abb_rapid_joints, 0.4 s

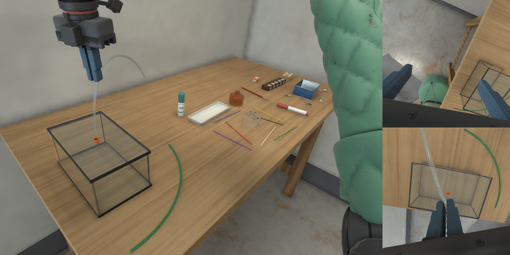R joints -35 138 52 108 124 -85 127, 693 -227 281, 2 -7 -100, -97 -24 0, 4. L joints 125 21 -105 72 121 -98 49, 864 51 359, 0 0 -100, 0 -100 0, 110. Torso joints 447. Camera 226 69 486, 46 -70 -54, -81 -58 6
T_ROB_R: MoveAbsJ [-34.7,138.4,51.7,107.8,124.0,-85.0,126.5], vmax, fine, tool0;
T_ROB_R: g_MoveTo 4.3;
T_ROB_L: MoveAbsJ [124.7,20.6,-104.9,71.7,120.6,-98.2,49.1], vmax, fine, tool0;
T_ROB_L: g_MoveTo 110.0;
Set_torso [447.3];

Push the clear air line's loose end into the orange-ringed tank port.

T_ROB_R: MoveAbsJ [-35.5,138.8,51.2,108.3,123.4,-83.5,127.0], vmax, fine, tool0;
T_ROB_R: g_MoveTo 0.0;
